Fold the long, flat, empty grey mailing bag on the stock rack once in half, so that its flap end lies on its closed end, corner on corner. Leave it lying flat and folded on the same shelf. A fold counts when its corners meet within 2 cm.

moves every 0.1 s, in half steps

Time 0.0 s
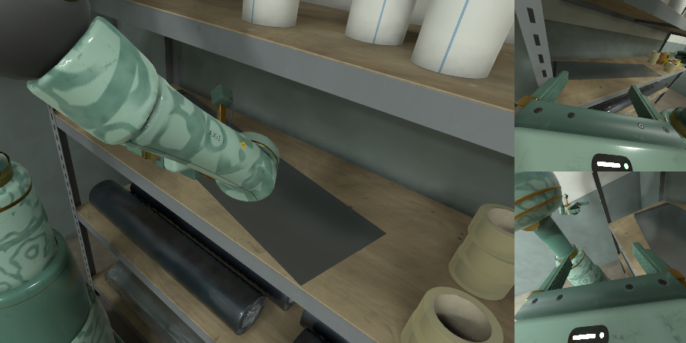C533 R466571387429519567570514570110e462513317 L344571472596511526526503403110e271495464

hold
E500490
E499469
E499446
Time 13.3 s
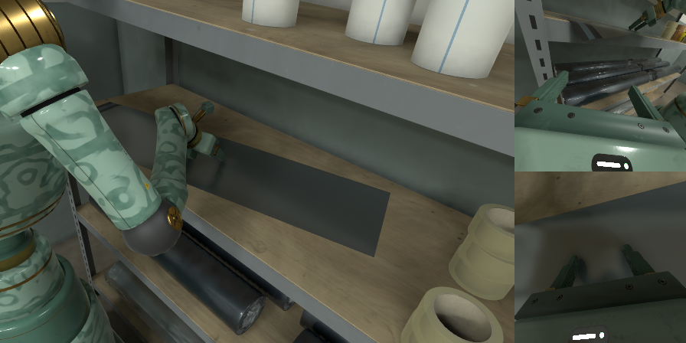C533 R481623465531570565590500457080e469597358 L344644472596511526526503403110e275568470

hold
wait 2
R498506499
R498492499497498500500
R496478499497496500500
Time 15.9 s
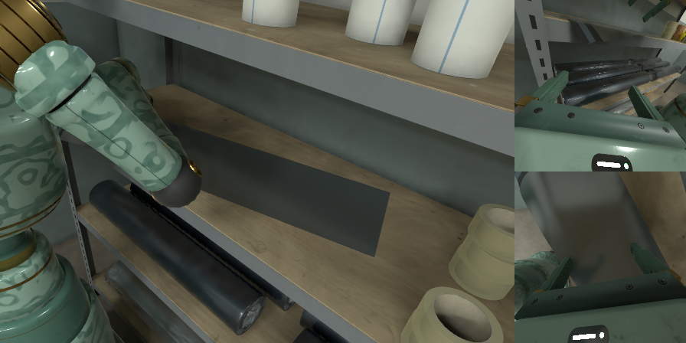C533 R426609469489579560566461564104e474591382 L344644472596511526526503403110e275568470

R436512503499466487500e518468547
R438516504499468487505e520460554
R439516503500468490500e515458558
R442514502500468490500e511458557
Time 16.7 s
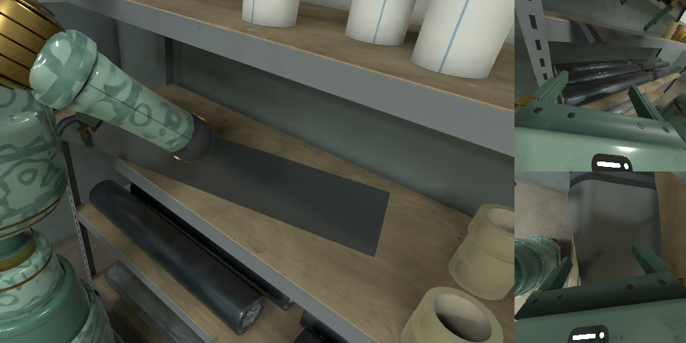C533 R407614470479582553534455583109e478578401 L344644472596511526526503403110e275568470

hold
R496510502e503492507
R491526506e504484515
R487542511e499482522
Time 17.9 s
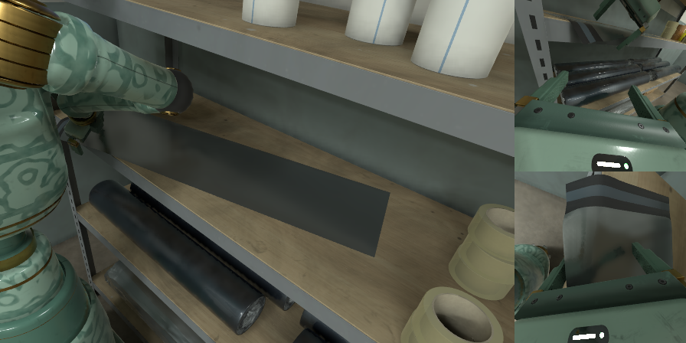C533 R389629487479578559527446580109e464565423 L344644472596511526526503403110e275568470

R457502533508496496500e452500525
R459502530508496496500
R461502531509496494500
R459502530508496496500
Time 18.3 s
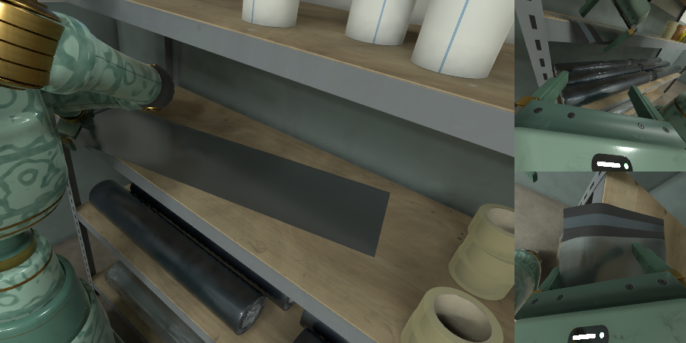C533 R379630493480575563523441577109e453566428 L344644472596511526526503403110e275568470

R457502528510494497500
R460502528510494497500
R464502526508496496500
R472500519505498496500e464510501
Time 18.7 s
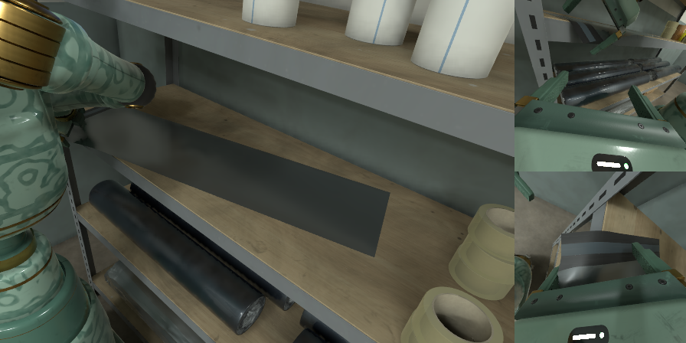C533 R372631499480572566519436575109e443566430 L344644472596511526526503403110e275568470

R481500513504498498500e476514495
R493500507
hold
hold
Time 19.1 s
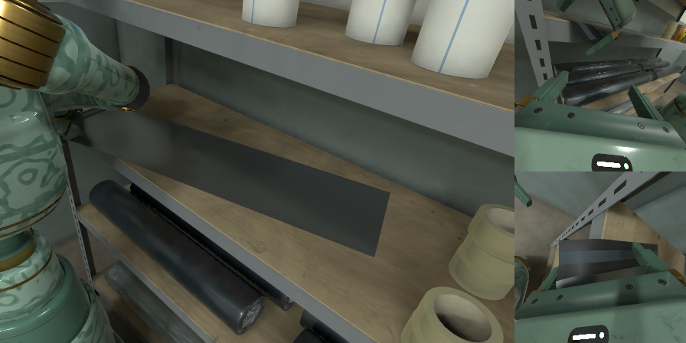C533 R369631501480571567518435574109e440568430 L344644472596511526526503403110e275568470

R498492496500500500494
R497484490500500500475
R496474485
R494468484500500500474
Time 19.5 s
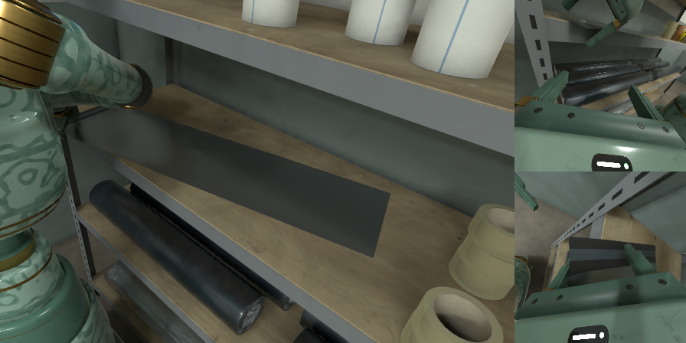C533 R369627499480571567518435574084e441567430 L344644472596511526526503403110e275568470

R494470481
R495478479499500502476
R497484480
R498492482497500500476
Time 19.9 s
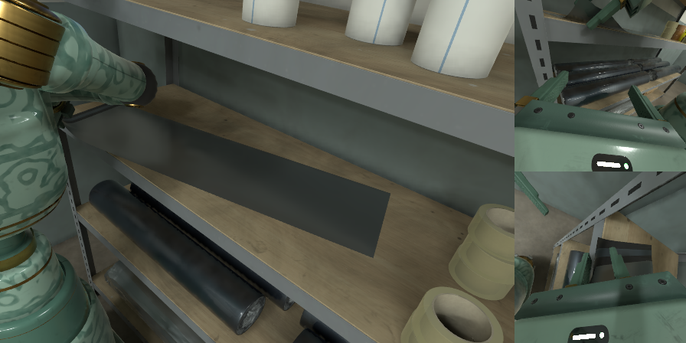C533 R368622494479571567518435574020e444566430 L344644472596511526526503403110e275568470

R497496483
R499498484497498500490
R501498488
R502498494
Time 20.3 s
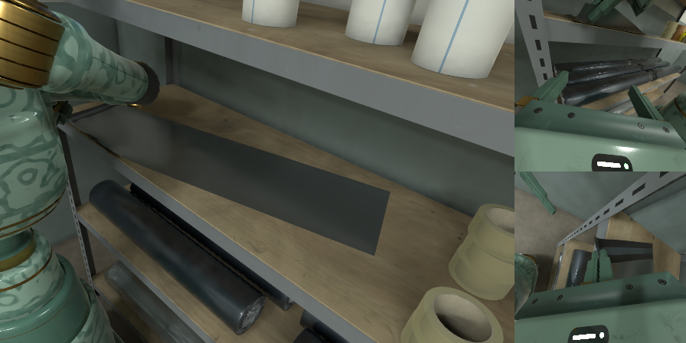C533 R368622492479572566517437575002e445566430 L344644472596511526526503403110e275568470

R501496498
R505490504499502502500
R514478508499506504500
R522468511500510507500
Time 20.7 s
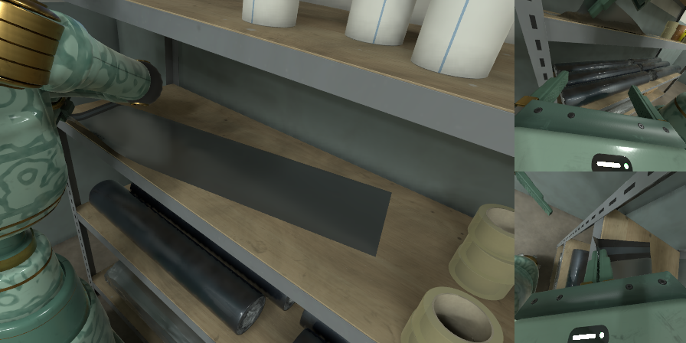C533 R370618493479572566521438575002e447565430 L344644472596511526526503403110e275568470

R523468512499512509500
R519474508498510506500
R511484505
R502494501499502502500
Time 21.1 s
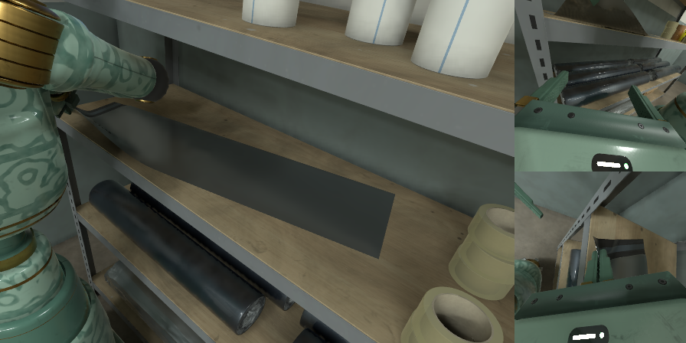C533 R373614494480572566528439574002e450563430 L344644472596511526526503403110e275568470

hold
hold
R501500498
R503498500502500501500e504508495
R509492501502504504500
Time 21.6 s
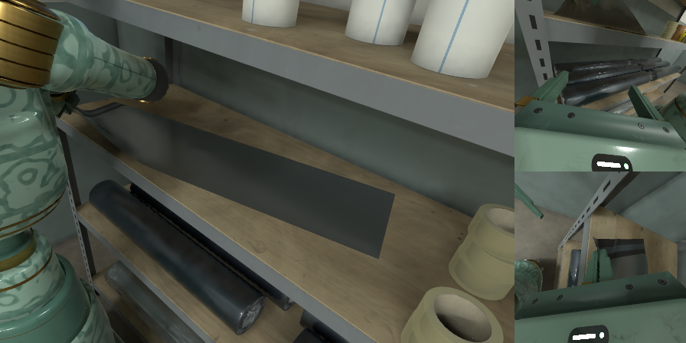C533 R373614494480572566529439574002e450563430 L344644472596511526526503403110e275568470

R518484506501510508500
R530476509505516514500
R539468511506522519500
R543464512506526522500
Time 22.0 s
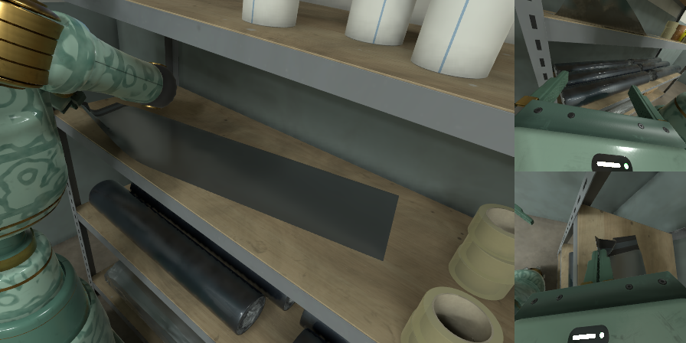C533 R379609496480568571543441569002e455565427 L344644472596511526526503403110e275568470

R545462513506526522500
R546464508506526522500
R545468506508526523500
R546470504511526523500
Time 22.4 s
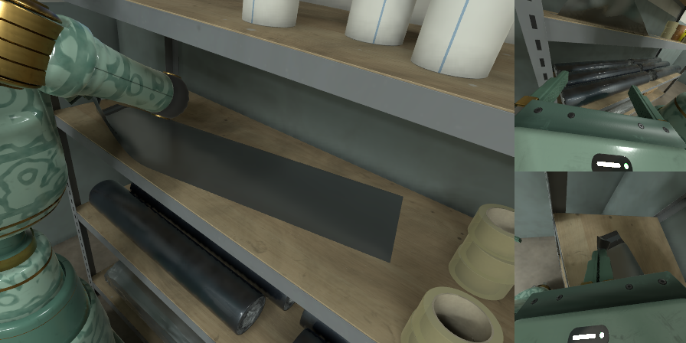C533 R388602498483562576562447557002e462568422 L344644472596511526526503403110e275568470

R546472501511524523500
R546474498511524523500
R546474498511524523500
R547474500511526523500
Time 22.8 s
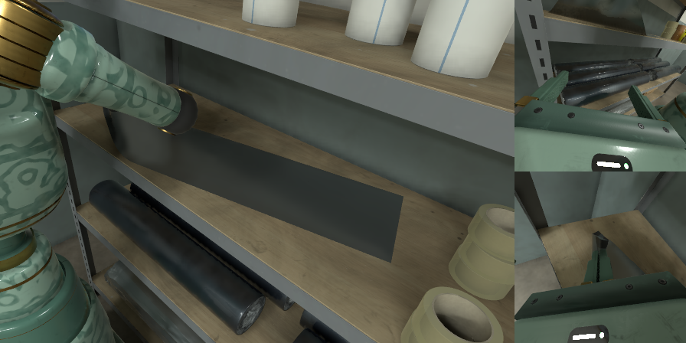C533 R400595498489552585582457538002e468573415 L344644472596511526526503403110e275568470

R546476498510526524500e510530465
R548478495508524523500e509530464
R550480492509524521500
R554482487508526523500
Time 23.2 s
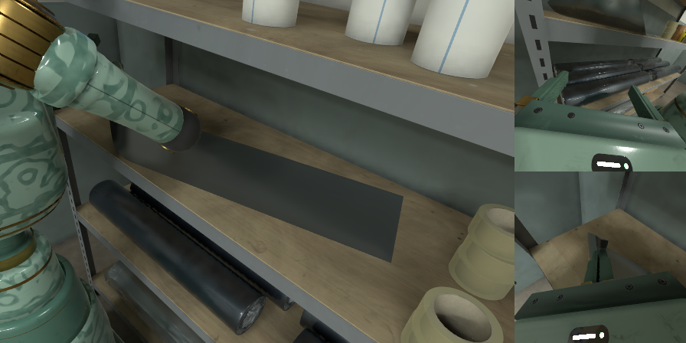C533 R410590497497545589594470519002e470579408 L344644472596511526526503403110e275568470

R556486484508528523500
R556488484508526523500
R556488481506526522500
R556488481506526522500
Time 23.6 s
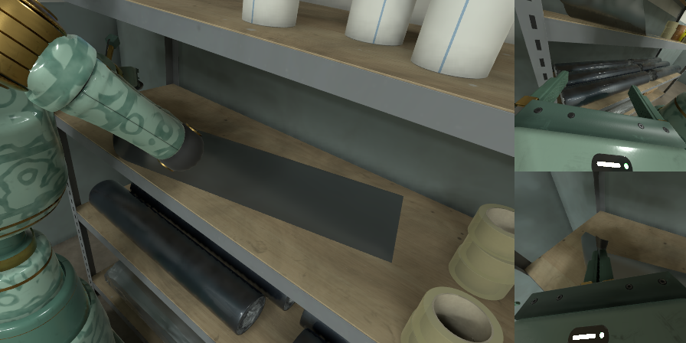C533 R423588493507541591599487498002e473584399 L344644472596511526526503403110e275568470

R557488482508526523500
R556490481508526523500
R557490479506526522500
R556492477506528522500
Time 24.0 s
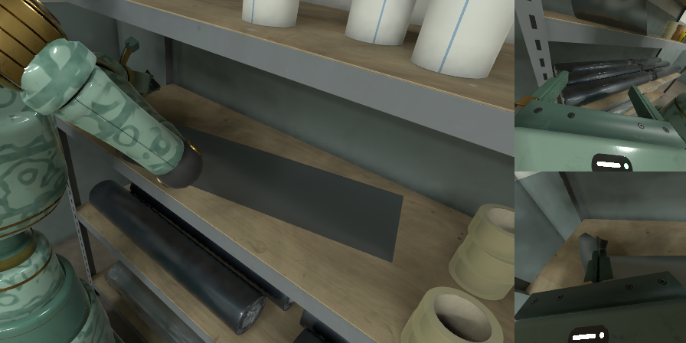C533 R435585489518538591598505479002e474588390 L344644472596511526526503403110e275568470

R555494475506528522500
R554496473506528522500
R554498473506528522500
R554498470505528521500
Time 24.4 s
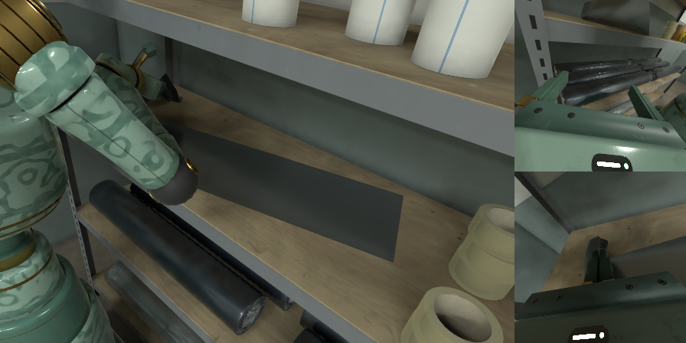C533 R447585483530538588589522460002e472592383 L344644472596511526526503403110e275568470

R554498470505528521500
R554498470506528522500
R554500470506528522500
R551500470506526519500
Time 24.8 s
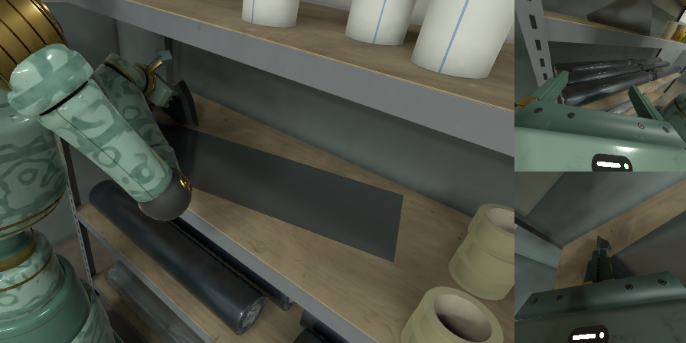C533 R459584476541540582574538445002e470595376 L344644472596511526526503403110e275568470

R544500473504524518500
R531500481503518512500
R518500488503512507500
R509500494
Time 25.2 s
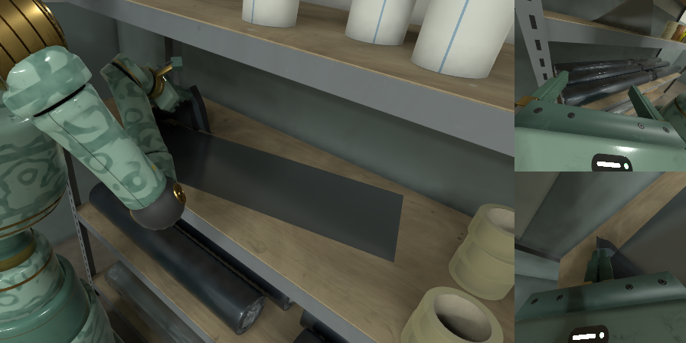C533 R466585472547542578563546437002e468597373 L344644472596511526526503403110e275568470

hold
R500498500
hold
hold
R500500500499500502500
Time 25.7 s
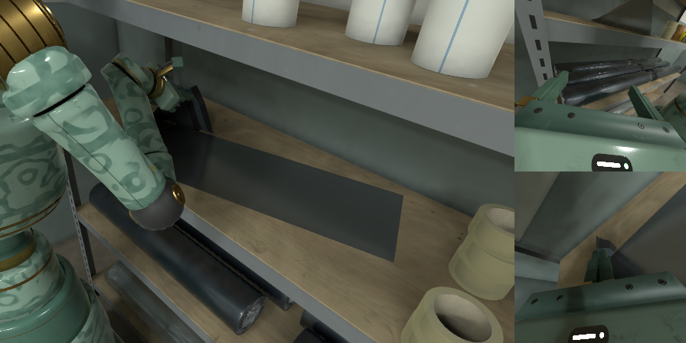C533 R466585472548542577561547436002e468597373 L344644472596511526526503403110e275568470

hold
R504500498
R512498494502504501500
R524498488503508507500
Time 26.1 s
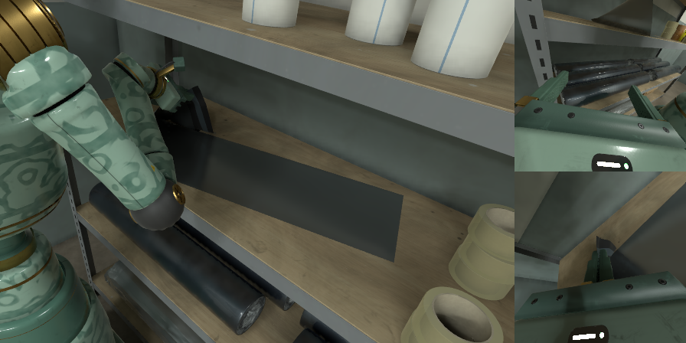C533 R467585472548543577561547436002e468597373 L344644472596511526526503403110e275568470

R534500483503510510500
R542502479503512510500
R548500475505516511500
R549500473505516511500
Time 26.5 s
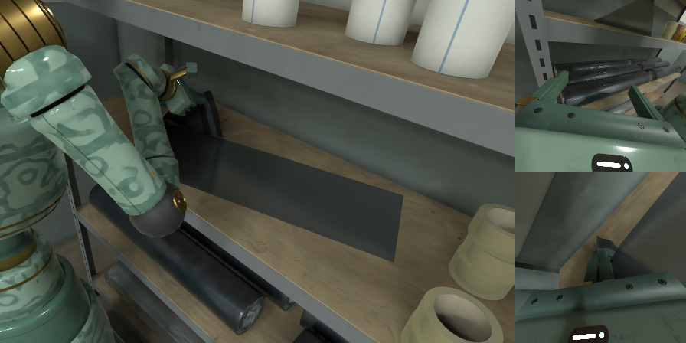C533 R476585467552544573550553432002e469597368 L344644472596511526526503403110e275568470

R549500473503516512500
R552500473503516512500
R550502475503516512500
R550502475506516512500
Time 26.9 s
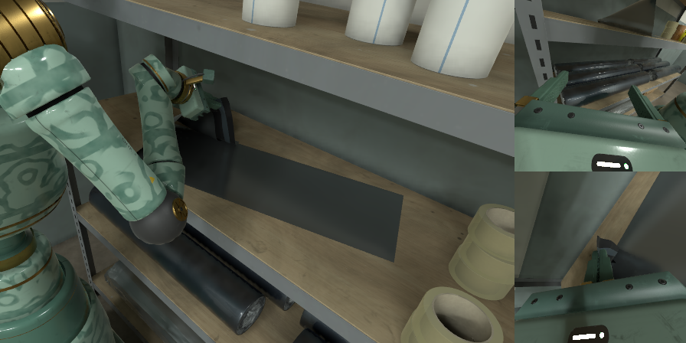C533 R487585461556547568537560429002e470597363 L344644472596511526526503403110e275568470

R550500475506516512500
R549500473503516512500
R549502473505516511500
R550502475504514508500
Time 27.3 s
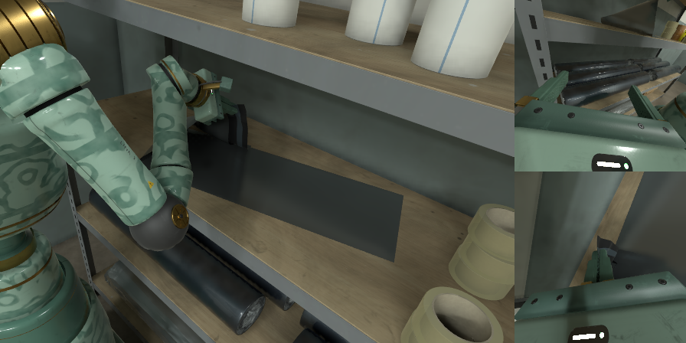C533 R498585455559550563523565428002e472596359 L344644472596511526526503403110e275568470

R549502473504512508500
R549502473506512509500
R548502475506512509500
R549502473504512508500
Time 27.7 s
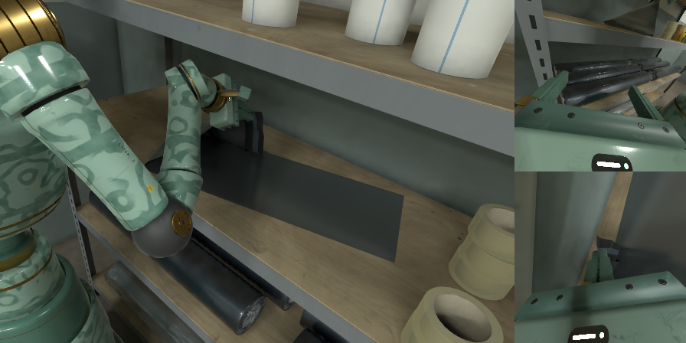C533 R508586451561551560513569429002e474593354 L344644472596511526526503403110e275568470

R549504473504510508500
R549502473504510508500
R546502474506512509500
R549502473507512507500
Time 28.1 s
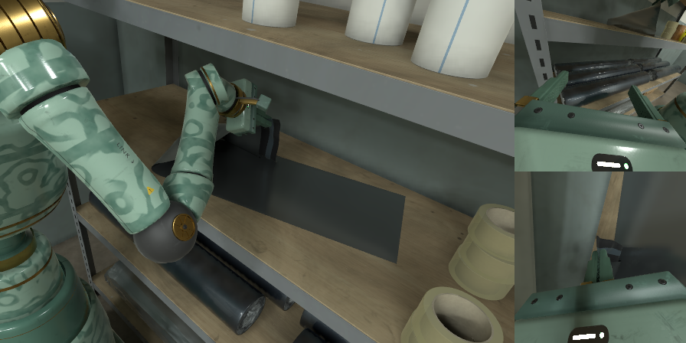C533 R520587444563553557501572431002e477591349 L344644472596511526526503403110e275568470

R549502473505512506500e503494485
R547502472504510508500e504494488
R546504474504510508500
R546504474505510506500
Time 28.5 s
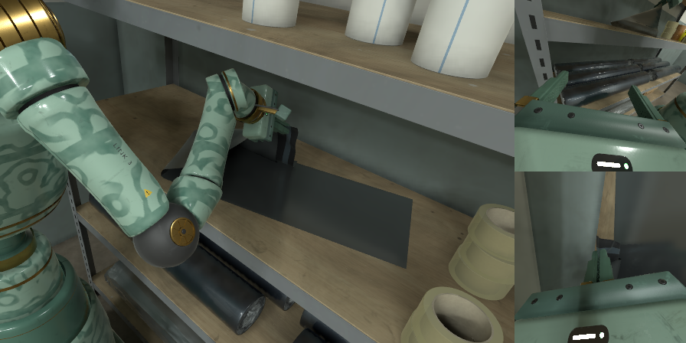C533 R530587438564554554492575434002e478589346 L344644472596511526526503403110e275568470

R546504474504508505500
R543504474502506504500
R542506473502506504500
R542508473502506504500
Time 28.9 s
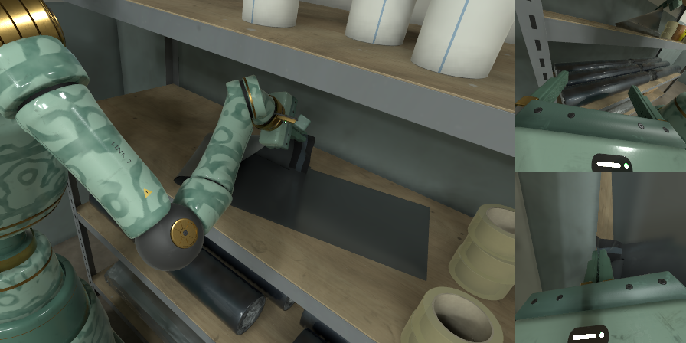C533 R540589433565555552486576437002e480586342 L344644472596511526526503403110e275568470

R542506473505504504500
R540504475505504504500
R543506474502506504500e504492491
R543508474502506504500e505492494
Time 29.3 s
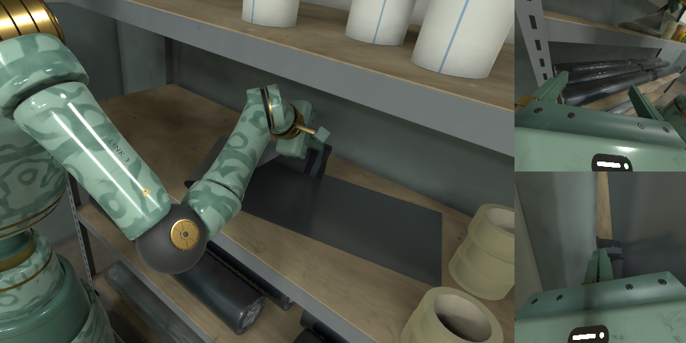C533 R548590428565556551482577439002e481583339 L344644472596511526526503403110e275568470

R542506473502504504500e506490492
R539506474502504504500
R539506474503504502500
R535508476502504501500
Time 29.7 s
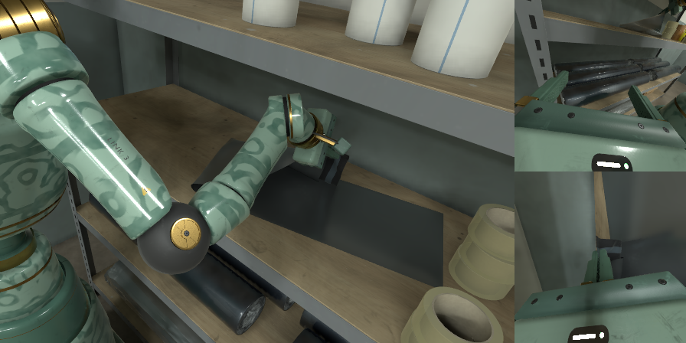C533 R558592421565557550478578441002e483581337 L344644472596511526526503403110e275568470

R535508476502504501500
R533508475500504503500
R530510475500504503500
R528510478502502501500
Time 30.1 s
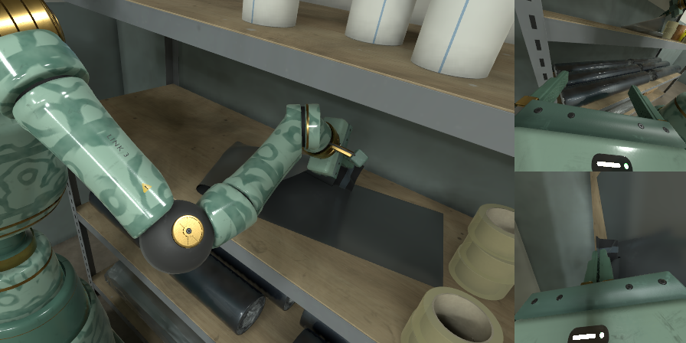C533 R565594416566557549475578443002e484579335 L344644472596511526526503403110e275568470

R527508480502502501500
R522506484
R514504491500502500500
R506502495500502500500
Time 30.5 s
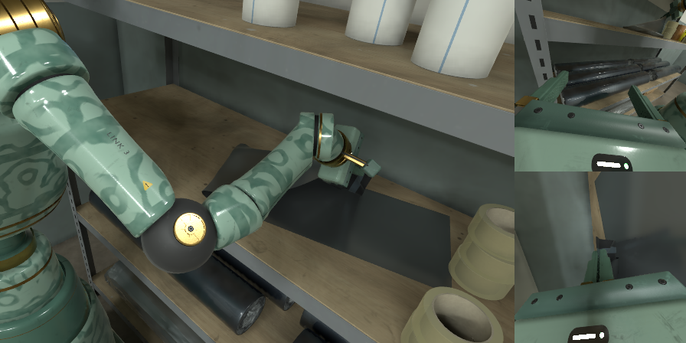C533 R570595413566557549474578443002e485577334 L344644472596511526526503403110e275568470

hold
hold
hold
hold
hold
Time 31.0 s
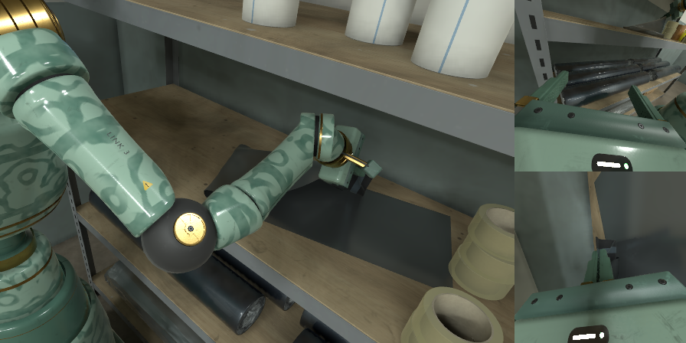C533 R570595413566557548473578444002e485577334 L344644472596511526526503403110e275568470

hold
hold
hold
R504498495
R505498489e498500499
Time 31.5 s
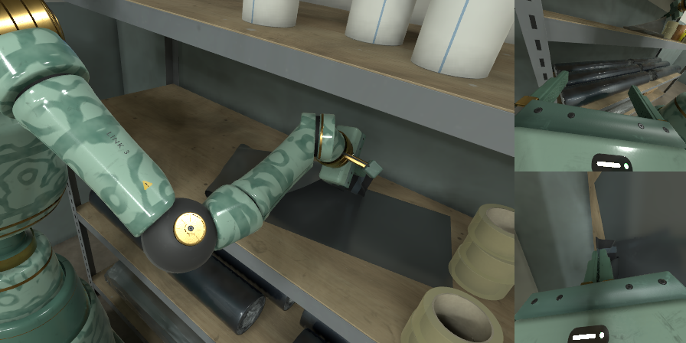C533 R570595412566557548473578444002e485577334 L344644472596511526526503403110e275568470

R511496481497502500500e499498494
R514496473496504499500
R517496470495504496500
R519496470495504496500
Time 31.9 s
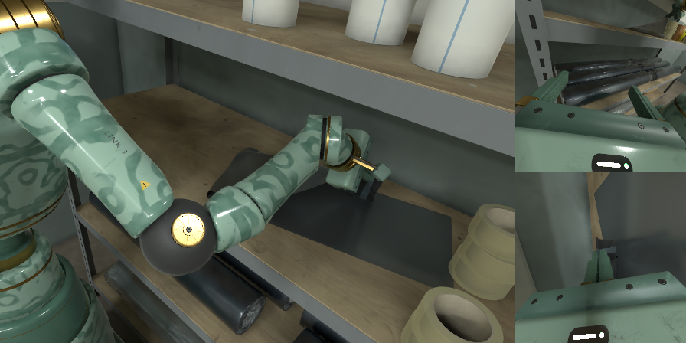C533 R574595406568558545473577442002e485576332 L344644472596511526526503403110e275568470

R521496468496504499500
R521496468496504499500
R521498471495504496500
R523500472495502496500
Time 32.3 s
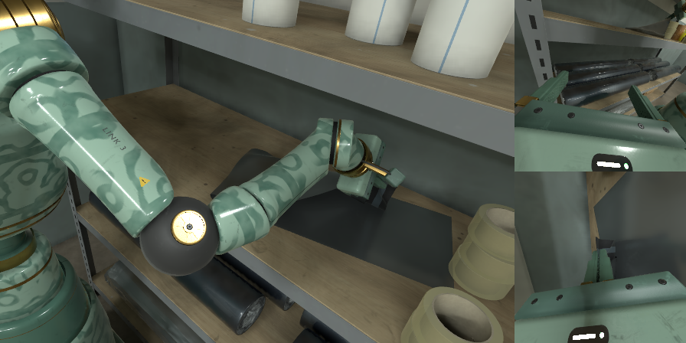C533 R578594401570558542473575440002e486573330 L344644472596511526526503403110e275568470

R525500472494502498500
R524502473494504498500
R523502475e503498502
R522502476497502498500
